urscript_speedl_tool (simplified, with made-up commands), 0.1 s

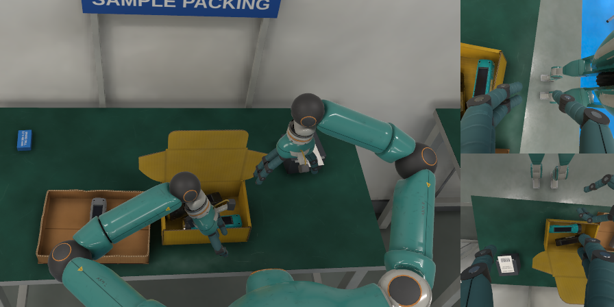R 267 1126 828, 0 100 1, -97 0 -22, 126, tips 0 -75 146, 12 74 147, -12 74 147. L 122 1295 718, 45 89 -9, 17 -18 -97, 47, tips 0 33 146, 12 -32 147, -12 -32 147. Base. Camera 2250, 9 79 61, 99 -11 0

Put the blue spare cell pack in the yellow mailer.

right: speedl(in_tool([0.000, 0.000, 0.000, 0.00, 0.00, 0.00]), a=5)
right: rq_move(0)
right: set_thumb([0.000, 0.000, 0.000])
right: set_index([0.000, 0.000, 0.000])
right: set_middle([0.000, 0.000, 0.000])
left: speedl(in_tool([0.000, 0.000, 0.000, 0.00, 0.00, 0.00]), a=5)
left: rq_move(159)
left: set_thumb([0.000, 0.000, 0.000])
left: set_index([0.000, 0.000, 0.000])
left: set_middle([0.000, 0.000, 0.000])
set_base([0.025, 0.083, -0.07])
